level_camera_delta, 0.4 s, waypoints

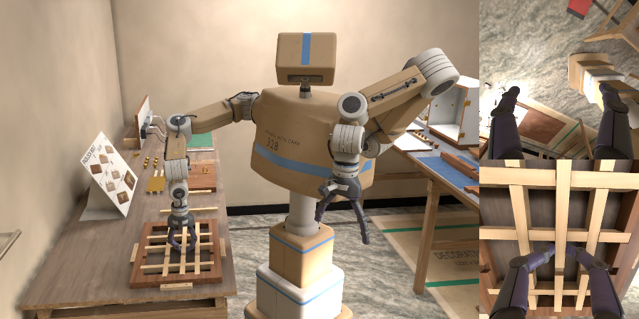R -210 825 1305, 1 100 2, 100 -1 8, 9, tips 0 -11 145, 0 14 145. L 250 540 947, 0 100 0, -64 0 77, 126, tips 0 75 146, 0 -74 147. Base. Camera 849, 0 35 94, 100 1 0

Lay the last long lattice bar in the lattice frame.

R500503501500500497491t500528484i500456468 L500500500 B500500500
